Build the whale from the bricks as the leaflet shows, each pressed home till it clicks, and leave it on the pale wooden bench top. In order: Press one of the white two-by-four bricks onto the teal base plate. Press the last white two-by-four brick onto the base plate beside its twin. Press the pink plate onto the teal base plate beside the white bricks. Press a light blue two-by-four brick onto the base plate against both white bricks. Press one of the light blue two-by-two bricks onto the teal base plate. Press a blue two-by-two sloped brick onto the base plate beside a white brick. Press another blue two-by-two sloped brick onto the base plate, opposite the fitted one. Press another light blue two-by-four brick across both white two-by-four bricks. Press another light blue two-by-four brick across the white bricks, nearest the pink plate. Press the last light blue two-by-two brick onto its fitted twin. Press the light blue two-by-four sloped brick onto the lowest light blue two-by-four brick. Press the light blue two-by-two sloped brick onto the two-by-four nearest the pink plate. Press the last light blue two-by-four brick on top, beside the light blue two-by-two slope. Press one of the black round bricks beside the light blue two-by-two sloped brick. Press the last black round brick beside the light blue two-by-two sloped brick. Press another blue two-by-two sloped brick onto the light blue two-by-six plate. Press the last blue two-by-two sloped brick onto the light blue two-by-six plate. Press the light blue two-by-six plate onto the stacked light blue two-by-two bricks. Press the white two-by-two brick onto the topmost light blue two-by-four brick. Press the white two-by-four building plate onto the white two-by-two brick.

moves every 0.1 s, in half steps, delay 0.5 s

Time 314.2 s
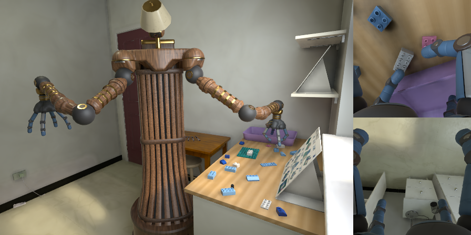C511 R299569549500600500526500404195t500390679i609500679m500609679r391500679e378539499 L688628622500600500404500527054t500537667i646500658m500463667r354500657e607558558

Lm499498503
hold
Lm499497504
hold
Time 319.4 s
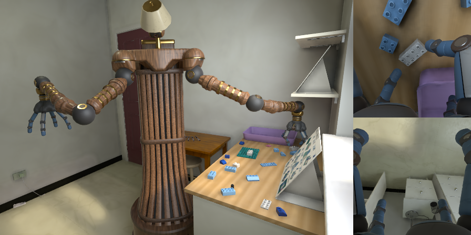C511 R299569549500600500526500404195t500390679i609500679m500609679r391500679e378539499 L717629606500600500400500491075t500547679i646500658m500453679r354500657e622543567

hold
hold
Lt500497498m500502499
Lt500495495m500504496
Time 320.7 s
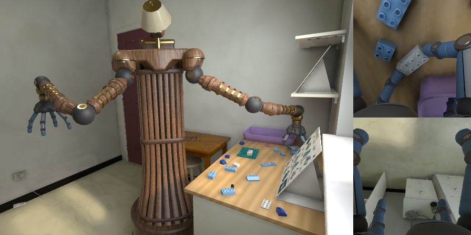C511 R299569549500600500526500404195t500390679i609500679m500609679r391500679e378539499 L717636606500600500400500491060t500539669i646500658m500459670r354500657e621545569

Lt500481489i492500506r508500506
Li492500505r508500505
Li492500505r508500505
Li492500505r508500505
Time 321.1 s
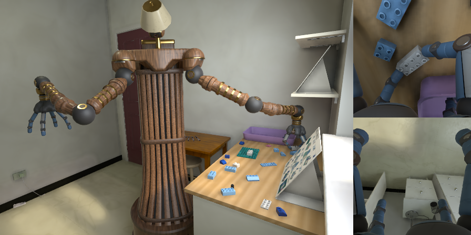C511 R299569549500600500526500404195t500390679i609500679m500609679r391500679e378539499 L717636606500600500400500491057t500537670i638500663m500461672r360500663e621545569

L497496500t500482490i492500505r508500505
L496486502499502502500i491500505r509500505
L492476501497504500500i492500504r509500504
L479464505498510499500
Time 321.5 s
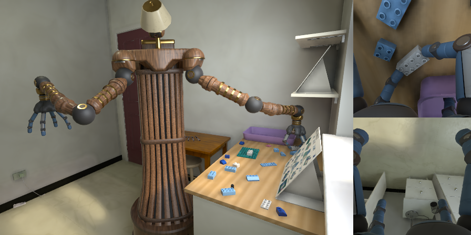C511 R299569549500600500526500404195t500390679i609500679m500609679r391500679e378539499 L717636606500600500400500491057t500537670i629500670m500461672r370500669e621545569

L461458509500518500500e478502455
L436454521500522500500e467512447
L413454531500522500500i498500501r501500501e456522444
L400448539502506501500e456522448
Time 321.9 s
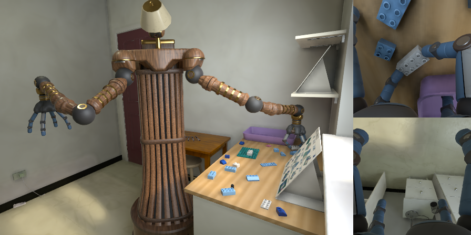C511 R299569549500600500526500404195t500390679i609500679m500609679r391500679e378539499 L716633606500600499400500492057t500537669i619500675m500461672r380500675e621545568

L396442539500484503500e461512452
L404450524500462503500e466502451
L414462507500448503500e467494449
L423478487499442504500e464492447
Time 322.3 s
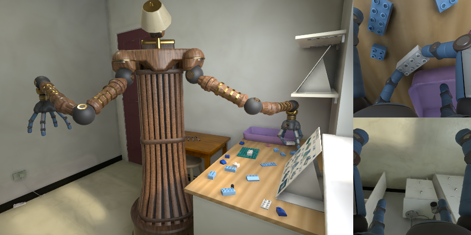C511 R299569548500600500526500404195t500390679i609500679m500609679r391500679e378539499 L701623611501600499400502508057t500537669i616500677m500461672r384500676e614548557

L431492473499440504500e460490446
L430506467500442503500e452492443
L424512465500444503500
L413518467500452503500
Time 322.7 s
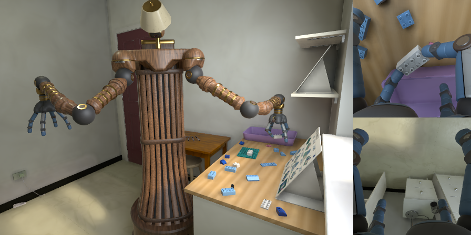C511 R299569549500600500526500404195t500390679i609500679m500609679r391500679e378540499 L683613615502600500401502484057t500537669i616500677m500461672r384500677e605549546

L401524470500460503500e426504445
L391528471500468503500e418504446
L387528466500472503500e411502446
L389530459500474503500e405498447
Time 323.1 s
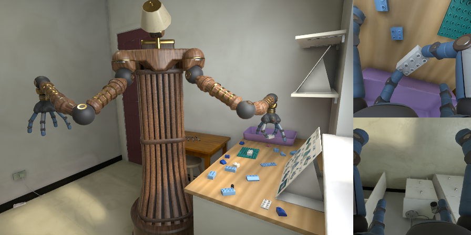C511 R299569549500600500526500404195t500390679i609500679m500609679r391500679e378540499 L667614608502600500418501443057t500537669i616500677m500461672r384500677e594548533

L395530457499474502500e406490450
L408528463499480502500e416488459
L421524473499486504500
L444520485499492504500
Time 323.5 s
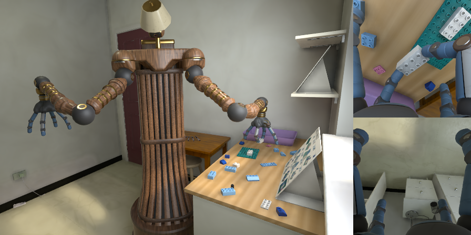C511 R298569549500600500526500404195t500390679i609500679m500609679r391500679e378539499 L644620601501600501436501423057t500537669i616500677m500461672r384500677e576549521

L467514491500496503500
L485508497
Lm500530483
hold
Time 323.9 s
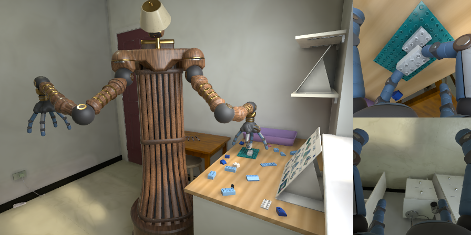C511 R298569548500600500526500404195t500390679i609500679m500609679r391500679e378539499 L623626593501600501449501414057t500537669i616500677m500461672r384500677e558547513

hold
hold
L502500501
L503502502
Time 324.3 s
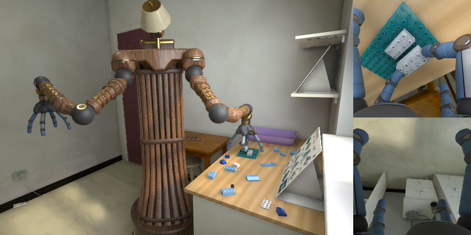C511 R298569549500600500526500404195t500390679i609500679m500609679r391500679e378539499 L618628591500600501450501413057t500537669i616500677m500461672r384500677e553547511

L503502502
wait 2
L503504502
L506508502
L506518502
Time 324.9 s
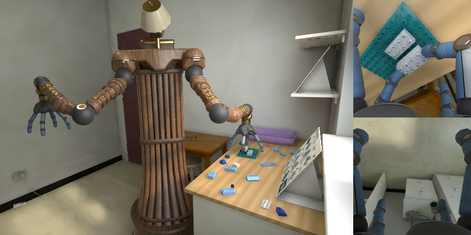C511 R298569549500600500526500404195t500390679i609500679m500609679r391500679e378539499 L618628592500600501450501413057t500537670i616500677m500461672r384500677e554547511

L504526501
L502522501
L502514501
L502508501
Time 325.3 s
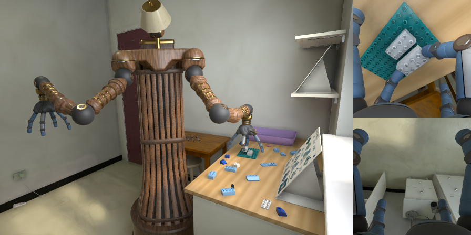C511 R298569549500600500526500404195t500390679i609500679m500609679r391500679e378539499 L619629592500600501450501413057t500537670i616500677m500461672r384500677e554547512

L502506501
L500508503
L499510502
L499514502
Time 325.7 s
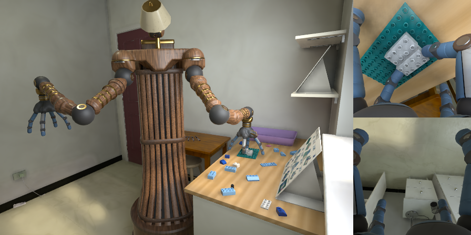C511 R298569549500600500526500404195t500390679i609500679m500609679r391500679e378539499 L620633591500600501450501413057t500537670i616500677m500461672r384500677e554549513

L500518503
L502520501
L499520502
L499520502t500481490m500528486
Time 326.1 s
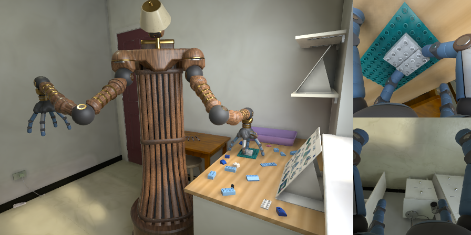C511 R298569549500600500526500404195t500390679i609500679m500609679r391500679e378539499 L620634591500600501450501413057t500537669i616500677m500461671r384500677e553550513

hold
hold
L500510503t500491496m500515495
L500504503t500500501m500501500
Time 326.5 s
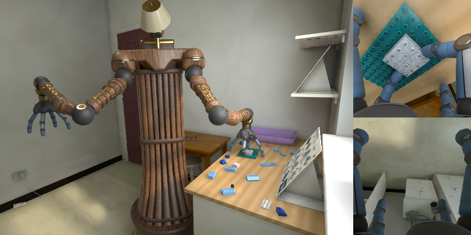C511 R298569549500600500526500404195t500390679i609500679m500609679r391500679e378539499 L620636591500600501450501413056t500537668i616500677m500461670r384500677e553550513

L500500503m500500502
L499496502t500500502m500499503
L499494502t500500502m500499504
L500490503t500501503m500498504
L500482503t500505508i513500493m500495507r488500494
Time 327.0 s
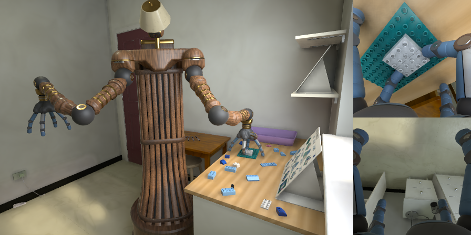C511 R298569549500600500526500404195t500390679i609500679m500609679r391500679e378540499 L620635591500600501450501413058t500538669i616500677m500461670r384500677e553550513

L502476501t500507508i517500491m500495505r481500489
L503472502t500505505i517500490m500498503r480500488
L510472507i516500489r484500489e515486496
L524474518499504502500i514500489r487500490e533494506
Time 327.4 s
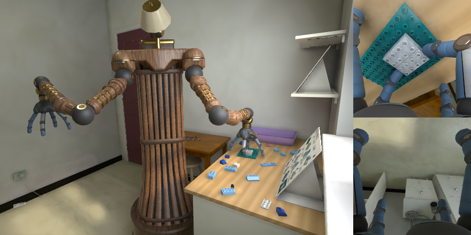C511 R298569549500600500526500404195t500390679i609500679m500609679r391500679e378539499 L619634591500600501450501413063t500540672i616500677m500458675r384500677e553550513

L545480530498508499500t500497496i512500491m500503496r490500492e548506519
L571490546498512499500t500495493m500505493r494500495e569518535
L591496555500516500500t500495493e587522550
L603500562500518500500t500495494m500504494
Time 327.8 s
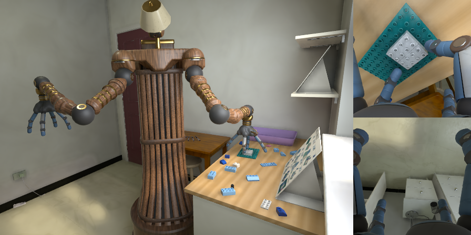C511 R298569549500600500526500404195t500390679i609500679m500609679r391500679e378539499 L621627592500600501450501414073t500546679i637500665m500454679r362500664e555547512

L608504565498518499500t500495494m500504494
L607510567498518499500t500495497i499500501m500507497r502500502
L605512566500518497500t500500499i500500499m500501498r500500499e584508572
L592514557500516497500t500499501i499500500m500503499r501500501e571500563
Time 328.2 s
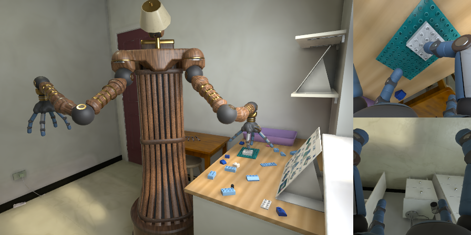C511 R298569549500600500526500404195t500390679i609500679m500609679r391500679e378539499 L635625600500600500442500418063t500541673i646500658m500459673r354500658e571550520

L576516545500514497500t500495498i496500503m500509495r505500504e554502556
L553518533501510496500t500500499i503500497m500499500r499500499e532504538
L532514521501506496500t500498498i504500497m500503498r501500501
L514506508t500503500m500494501r497500497
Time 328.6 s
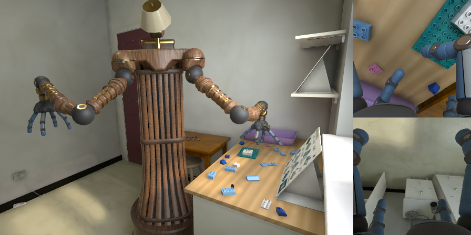C511 R298569549500600500526500404195t500390679i609500679m500609679r391500679e378539499 L658627614499600500432499427052t500536668i646500658m500464669r355500659e592554536

Li505500496r498500498
Li503500497m500496501
L499500502t500501500
Li502500498
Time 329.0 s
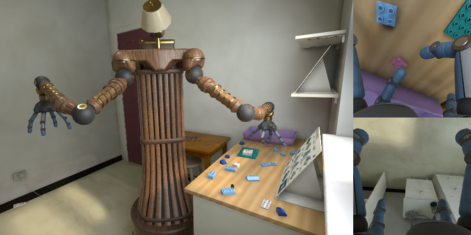C511 R299569549500600500526500404195t500390679i609500679m500609679r391500679e378539499 L671630622499600500426499433048t500535667i641500662m500467667r356500659e602554546

Li504500496
L499510502
L499532502
L498538503
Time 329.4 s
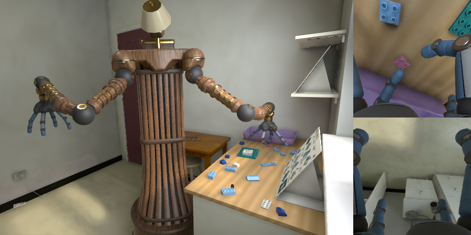C511 R298569548500600500526500404195t500390679i609500679m500609679r391500679e378539499 L672631622500600500426500433053t500536667i643500660m500463667r354500657e602554546

L499526502
L500512503
L499510502
hold
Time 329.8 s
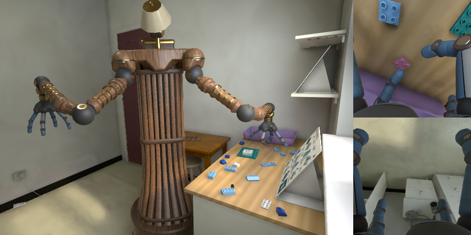C511 R298569549500600500526500404195t500390679i609500679m500609679r391500679e378539499 L672634622500600500426500433054t500537667i643500660m500463667r354500657e601556547

hold
L495506494m500497503
L491504486m500497504
L486502475
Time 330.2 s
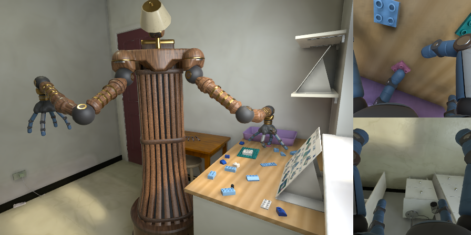C511 R298569549500600500526500404195t500390679i609500679m500609679r391500679e378539499 L672637623501600500426501433052t500537667i643500660m500465665r354500657e600557548

L481504464m501497504
L479506460m501497504e475496470
L480506463m501496504
L484506471
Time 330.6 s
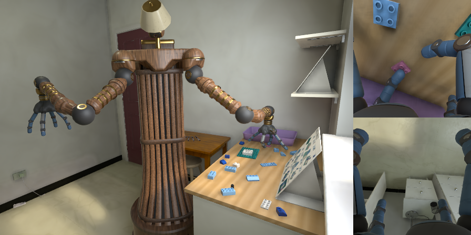C511 R298569549500600500526500404195t500390679i609500679m500609679r391500679e378540499 L671637620501600501426501433053t500537667i643500660m499464665r354500657e599558547

L488506482m502496503
hold
L498508496m502497503
Lm502498503
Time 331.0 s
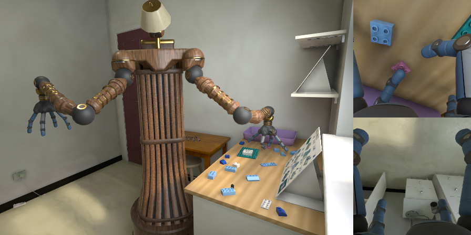C511 R298569548500600500526500404195t500390679i609500679m500609679r391500679e379539499 L667637613501600501426501433053t500537667i643500660m499464666r354500657e593557540

hold
L498506499m503498503
L498496499
L498486499
L502480501m502499502
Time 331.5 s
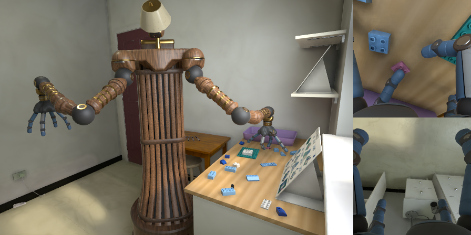C511 R298569549500600500526500404195t500390679i609500679m500609679r391500679e378539499 L666637611501600501426501433055t500537667i643500660m499462667r354500657e592557539

L502476504497502500500m499502498
L506478509497506500500
L513482517500512500500m498503497
L524490525500520500500m499501499
L528502530500524500500t500499498i503500497m500503496
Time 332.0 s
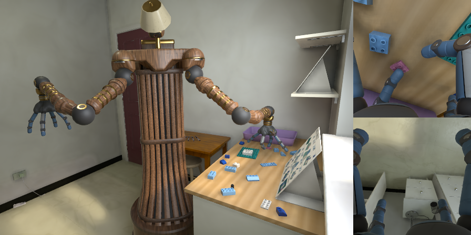C511 R298569549500600500526500404195t500390679i609500679m500609679r391500679e378539499 L666635610500600500426501433057t500537667i643500660m502460670r354500657e592556538

L523508526500520500500t500496496m500505496
L514510518498512499500t500496496e512502514
L507506507500506497500t500496498m500504499
Lm500503499
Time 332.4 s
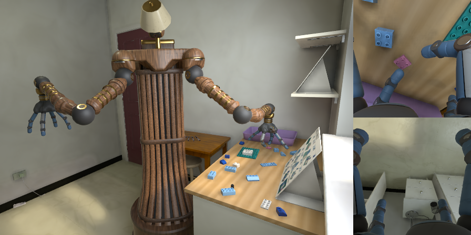C511 R298569549500600500526500404195t500390679i609500679m500609679r391500679e378539499 L669631614500600500420500440054t500537667i643500660m500463667r354500657e596556542

hold
hold
Li503500498m500504498r501500502
Lt500501500i504500497m500501500r500500501
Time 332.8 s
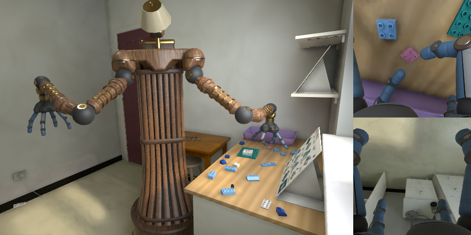C511 R299569549500600500526500404195t500390679i609500679m500609679r391500679e378540499 L673633617500600499414500449046t500533663i642500661m500467663r354500657e599557546

Li503500497m500502499
L498498503t500496497i499500501m500505497r504500503
Lt500498500i501500499m500498501r500500499
Li503500497r497500497
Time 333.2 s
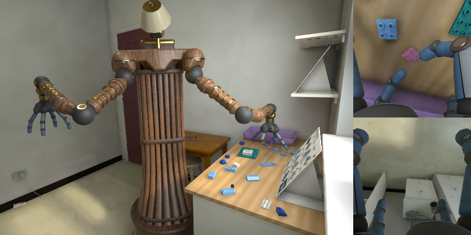C511 R298569549500600500526500404195t500390679i609500679m500609679r391500679e378540499 L673633617501600500414500449042t500531663i642500661m500470663r354500657e599557546

Li503500497m500496502r495500496
hold
L498504499i503500497r495500496
L500516497r498500498
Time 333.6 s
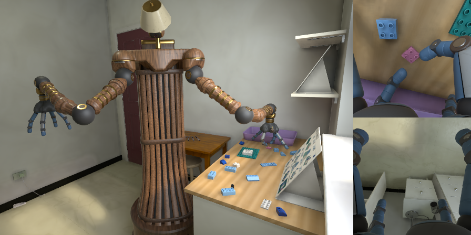C511 R299569549500600500526500404195t500390679i609500679m500609679r391500679e378540499 L673633618501600500414500449036t500529662i643500660m500474661r360500662e599557546

L501524498
L500526500502500501500i504500496r499500499
L499522502r497500497
L499518502r497500497
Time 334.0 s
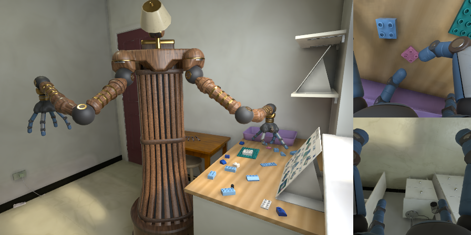C511 R298569549500600500526500404195t500390679i609500679m500609679r391500679e378540499 L673633617501600500414500449041t500530663i643500660m500470663r355500659e598557546

L499510502
Lr497500497
L499500502
Lt500497500i503500497m500503500r498500498
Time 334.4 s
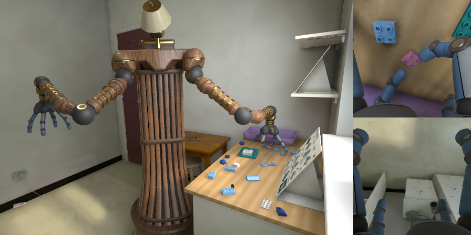C511 R299569549500600500526500404195t500390679i609500679m500609679r391500679e378540499 L673638617500600500414500449041t500530663i643500660m500470663r356500660e597560547

Lt500495500m500505500
Lt500495500
Lt500495500i503500497m500505500r497500497
Lt500495500m500505500
Lt500495500m500505500
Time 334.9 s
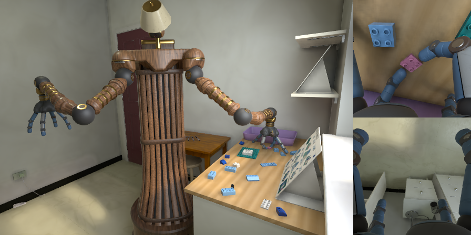C511 R298569549500600500526500404195t500390679i609500679m500609679r391500679e378540499 L673640617500600500414500449041t500530663i643500660m500470663r357500660e597560547

Lt500500499m500501499
Lt500498498i503500498m500503497r497500498
Lt500497497i498500501m500505496r502500501
L499496502i495500504r505500504
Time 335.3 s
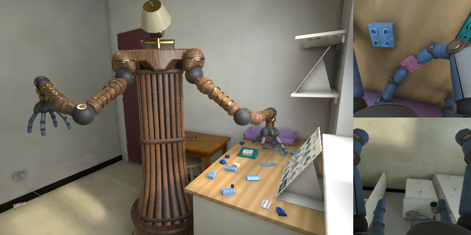C511 R298569549500600500526500404195t500390679i609500679m500609679r391500679e378540499 L673640617500600500414500449028t500523663i642500661m500476663r358500661e597560547

L499492502i492500506r508500506
L499488502i492500506r508500506
L499484502i492500506m500504498r508500506
L500482500i492500505r508500505
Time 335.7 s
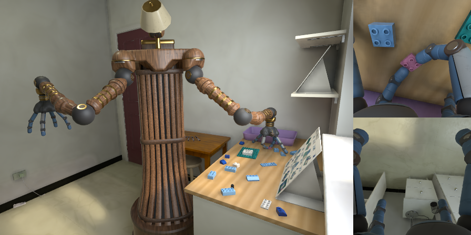C511 R298569549500600500526500404195t500390679i609500679m500609679r391500679e378540499 L673640617500600500414500449026t500522663i643500660m500477662r357500661e597560547

L500484500i493500504r507500504
L499488502
Li495500503r505500503
Li494500503r506500503
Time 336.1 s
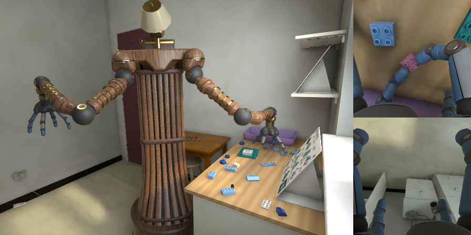C511 R299569549500600500526500404195t500390679i609500679m500609679r391500679e378540499 L673638617500600500414500449025t500522662i633500668m500477662r367500668e597560547

hold
Li498500501r502500501
L499488502t500498499i502500499m500503499r498500499e504490495
L496478499498502499500i505500497m500502499r495500497e504486491
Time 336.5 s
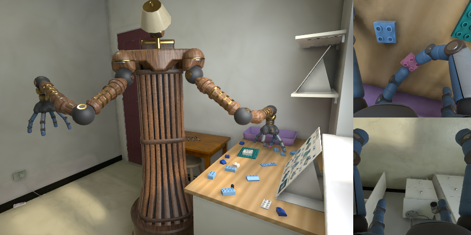C511 R298569549500600500526500404195t500390679i609500679m500609679r391500679e378540499 L673635617500600500414500449025t500522662i626500672m500477662r374500672e597559546

L484472491498508499500t500499499i507500496r493500496
L468474479500516500500i508500496r492500496
L447478464500528503500t500499500i507500496r493500496
L428484453499538502500i506500496m500501499r494500496
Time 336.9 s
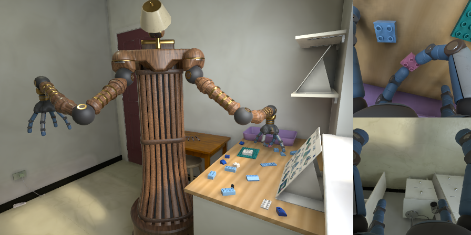C511 R299569549500600500526500404195t500390679i609500679m500609679r391500679e378539499 L673635617500600500414500449025t500522662i622500674m500477662r378500674e598558546

L412490441500546500500i504500497r496500497e401534453
L400496433500552500500i504500497r496500497e389528449
L397498431499554502500i503500498r497500498e400490430
L396502433498554503500i503500498r497500498e407466423
